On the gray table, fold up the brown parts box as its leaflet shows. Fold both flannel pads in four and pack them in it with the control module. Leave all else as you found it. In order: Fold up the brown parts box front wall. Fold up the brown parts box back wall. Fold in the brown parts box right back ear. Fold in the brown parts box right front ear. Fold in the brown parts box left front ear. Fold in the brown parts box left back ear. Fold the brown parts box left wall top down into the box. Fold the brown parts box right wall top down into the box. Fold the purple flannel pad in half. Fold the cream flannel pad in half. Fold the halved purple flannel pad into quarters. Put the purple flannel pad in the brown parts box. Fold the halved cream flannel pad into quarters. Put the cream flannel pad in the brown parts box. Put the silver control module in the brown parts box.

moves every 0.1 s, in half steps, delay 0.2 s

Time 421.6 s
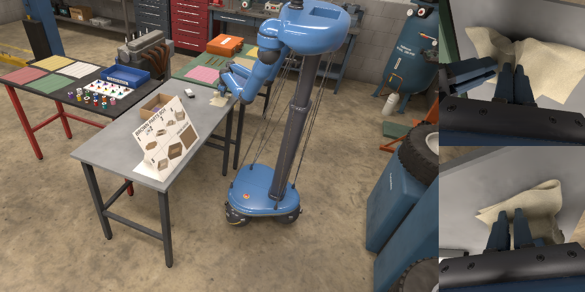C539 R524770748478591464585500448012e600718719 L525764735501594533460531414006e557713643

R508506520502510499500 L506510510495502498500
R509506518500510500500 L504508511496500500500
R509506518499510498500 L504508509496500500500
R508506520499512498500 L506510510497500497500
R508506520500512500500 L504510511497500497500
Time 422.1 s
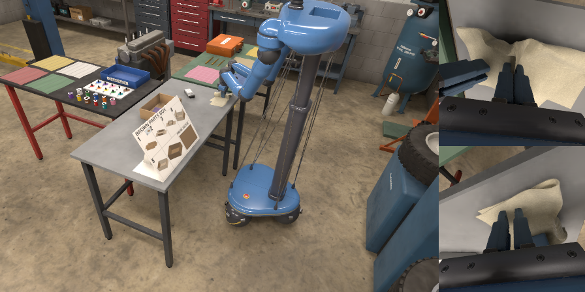C539 R526770753474591467580500440012e601719720 L526766738502596528459527413006e556710647

R509506518500510500500 L504508509495500498500
R507506512 L502506506
hold
hold
L499500498
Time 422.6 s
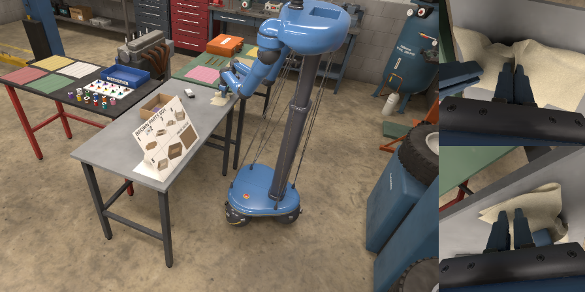C539 R528770757471590468574500433012e602719720 L527769740504597525460524412006e555708651

L499500498500500500504
hold
L499500496500500500512
L498498494
L497492493498500501500
L495478493496500501500
L494466491496500501497
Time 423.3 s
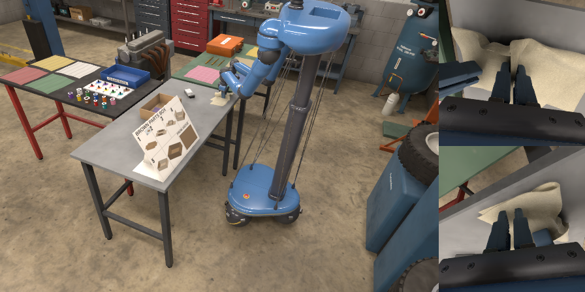C539 R528770757471590468574500433012e602719720 L527769739504597526460525412018e555708651

L491458489494500500500
L487462484489500500492
L475476476487500501500
L465496467486500502489
L462516466484500502500
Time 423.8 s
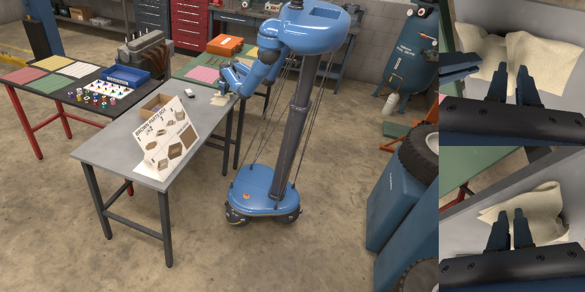C539 R528770757471591469574500433012e602719720 L525760736503598520460520411018e554708651

L465532471484500502500
L474538478483500500500
L484538487486500502500
L491534493490500502500
L497526497494500502500
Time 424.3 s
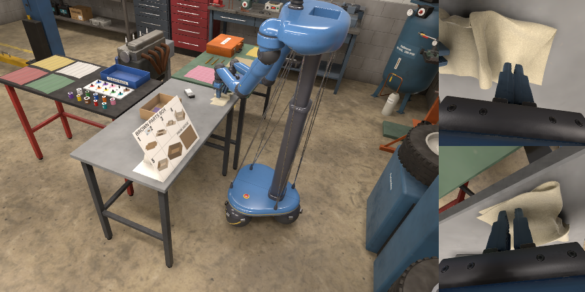C539 R528770757471591469574500433012e602719720 L516764728502600506460506409005e551706653

L499518498
L501514502
L501510502
hold
L500504500498500501497
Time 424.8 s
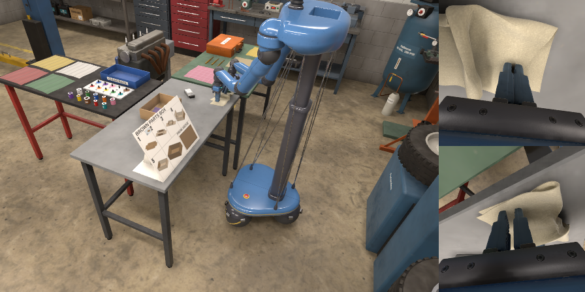C539 R528770757471591469574500433012e602719720 L515771727500600501459501409005e550704655

hold
hold
L500504500500500500509
hold
hold
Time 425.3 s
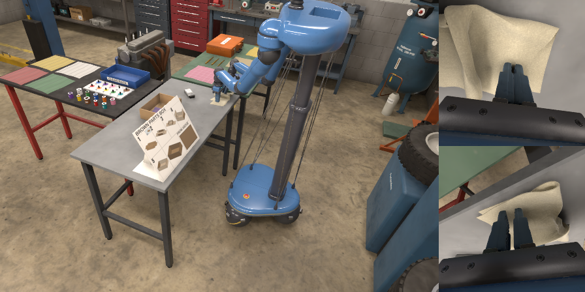C539 R528770757471591469574500433012e602719720 L515771727500600500459500409005e550704655

hold
hold
hold
L497504493
L494504485499498498500
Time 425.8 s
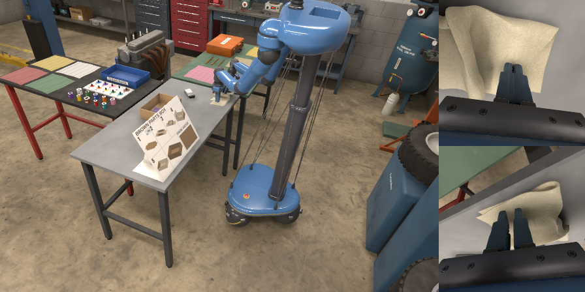C539 R528770757471591469574500433012e602719720 L515771727500600500459500409003e550704655

L492504480499496498500
L491504478500496500500
L494504479500494500500
L494504481500494500500
L496504480500490500500
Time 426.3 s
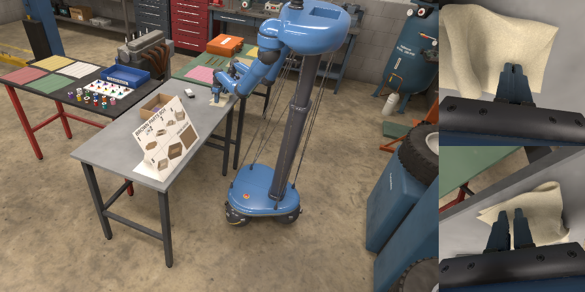C539 R528770757471591469574500433012e602719720 L514771723500600500461500408003e550706652

L498504479499486498500
L499504477497486499500
L499504477498486501500
L500504478500486500500
L502504478499486498500
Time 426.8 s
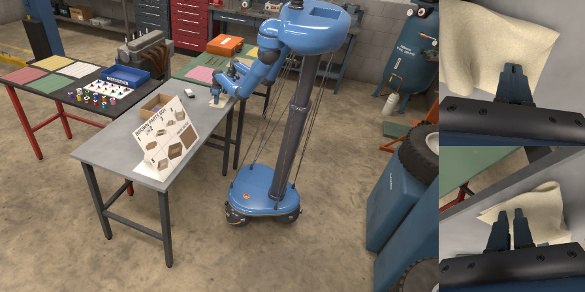C539 R528770757471591469574500433012e602719720 L513771718500600500471500404004e551709648

L503504480499488498500
L501504480498488501500
L501504480498488501500
L499504481499488498500
L499504487
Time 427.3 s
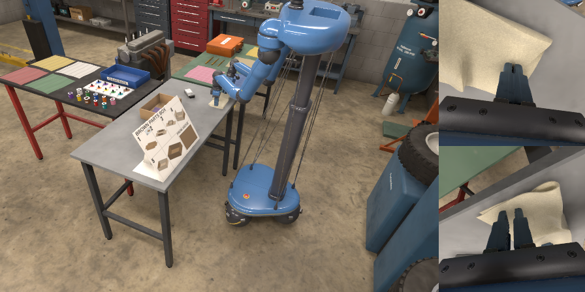C539 R528770757471591469574500433012e602719720 L513771713500600501482501402004e553711643

hold
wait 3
L503504501
L505504507
L506504510
L504504511
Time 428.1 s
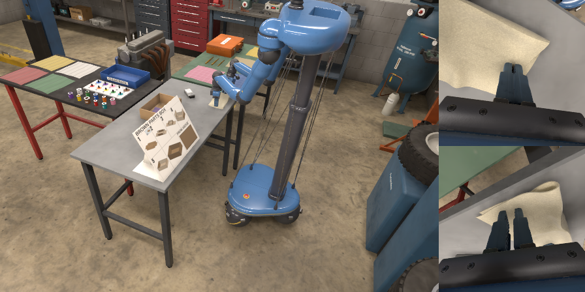C539 R528770757471591469574500433012e602719720 L513771711500600501488501401004e553712641

L504504509
R500504500 L503502507
R500498500 L501496504
R501488502 L501488502
R505470507500498500500 L501478504
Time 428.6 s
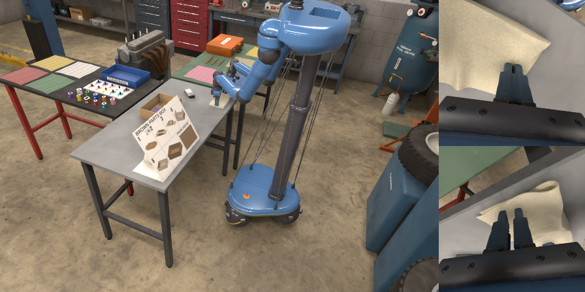C539 R528770757471591469574500433012e602719720 L514771713500600500488500401004e553711643

R509452511503496501500 L506470509500500500521
R513450516509488505500 L513468521500508500500
R517454521516482509500 L518470534500518500540
R518456523519480510500 L521474541500520500540
R516456524520478511500 L523476542500520500540
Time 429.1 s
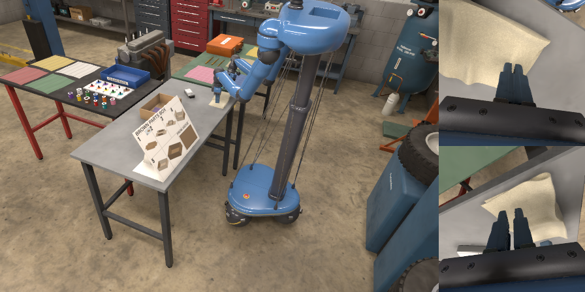C539 R529761760471591470577504436012e602719721 L515765715500600500485500401004e553711645

R516456524520478511500 L523488540500518500536
R516456524520482511500 L521498541500516500537
R519456525521490509500 L523502540500516500500
R521458526525500507500 L522504539500516500500
R521460526526504507500 L516514528500510500500
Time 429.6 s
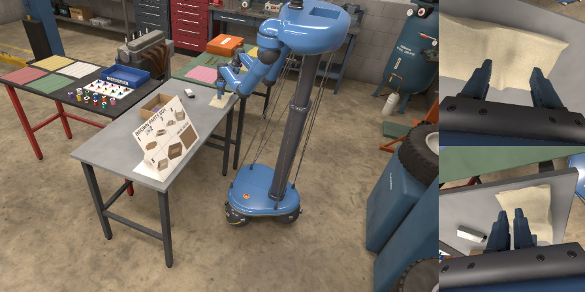C539 R534749766466592482586523455012e604719720 L521761727500600500468500405068e553706654

R521460526525506507500 L509524516502506499500
R521458526524506506500 L503518507
R520460524524506506500
R512476514514502503500
R504494505504500500500
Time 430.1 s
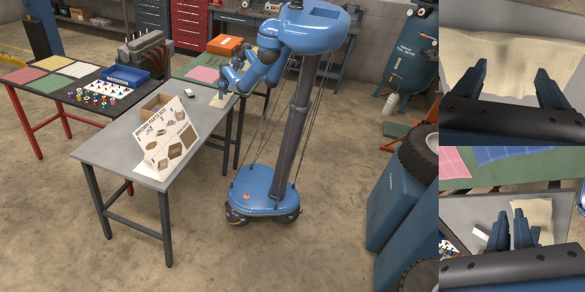C539 R540737774460592505583538460012e608720716 L525765734501600500459500409076e553703659

hold
hold
L502512499500496500500
L503524497500492500500
L503526497500494500500
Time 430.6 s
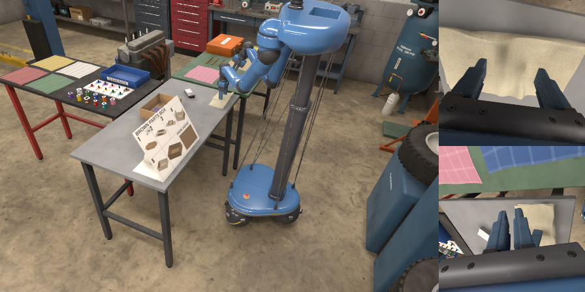C539 R542734776459591511582542462012e609720715 L525765734501600500459501409076e553703659

L502520499500496500500
L500516500
L500512500
L500508500
L500506500
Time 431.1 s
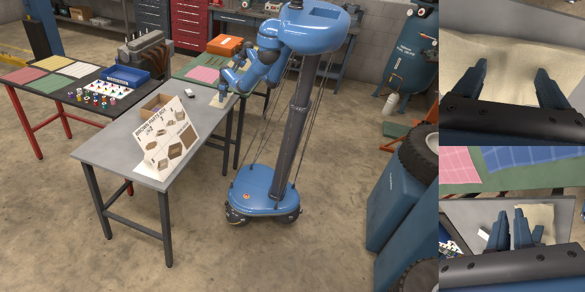C539 R542734776459591511582542462012e609720715 L525771733501600500464500407076e553703659

L500506500
hold
L500506500500500500500
hold
hold
L500506500500500500494
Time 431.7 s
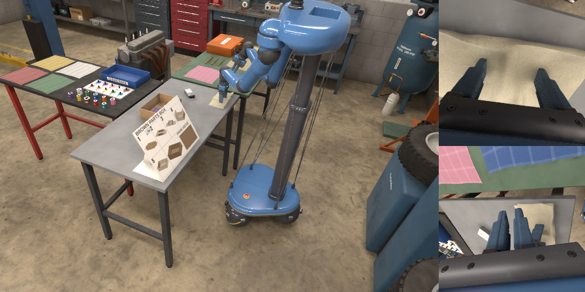C539 R542734776459590511582542462012e609720715 L525772733500600500464500407076e553702659

hold
hold
hold
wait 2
L501506497500500500495
hold
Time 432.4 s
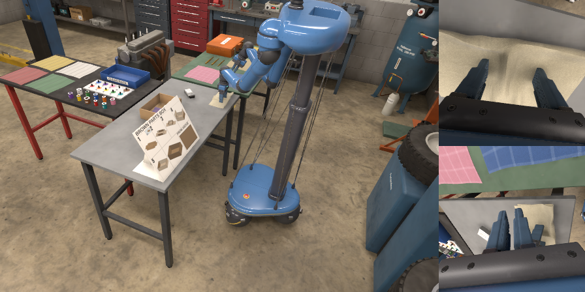C539 R542734776459590511582542462012e609720715 L525772734500600500464500407070e553702659

hold
hold
L501506497499498498495
hold
L499506498500500500500
hold
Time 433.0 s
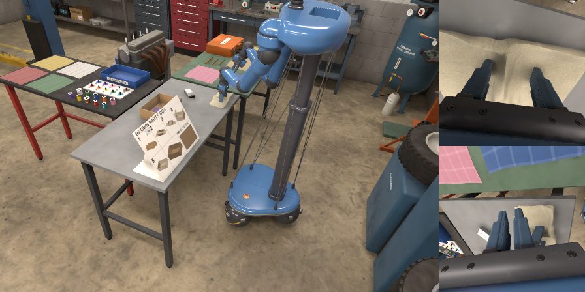C539 R542734776459590511582542462012e609720715 L525772733500600500464500407061e553702659

L501506497500500500495
hold
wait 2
L501506497500500500495
hold
hold
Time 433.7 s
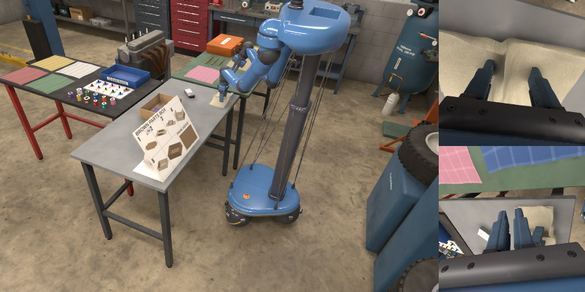C539 R542734776459591511582542462012e609720715 L525772733500600500464500407056e553703659

hold
hold
hold
L499506498499500498494
hold
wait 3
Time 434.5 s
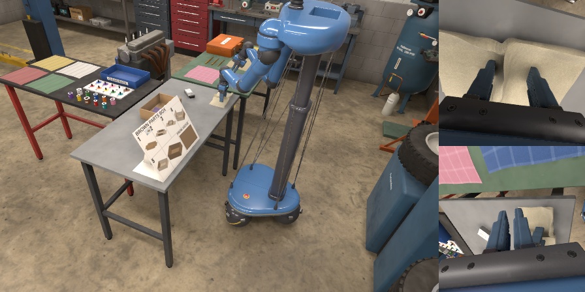C539 R542734776459590511582542462012e609720715 L525772733500600500464500407051e553702659

hold
L502506499500500500494
hold
hold
hold
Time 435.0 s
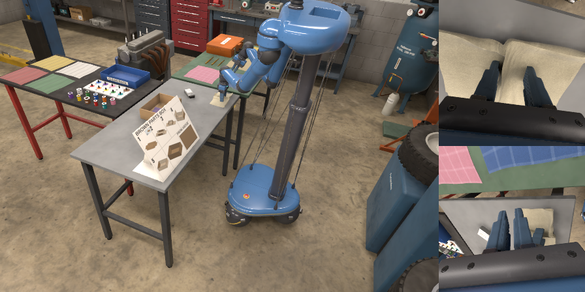C539 R542734776459591511582542462012e609720715 L525772733500600500464500407040e553702659

L501506497500500500495
hold
hold
hold
L501506497499500498494
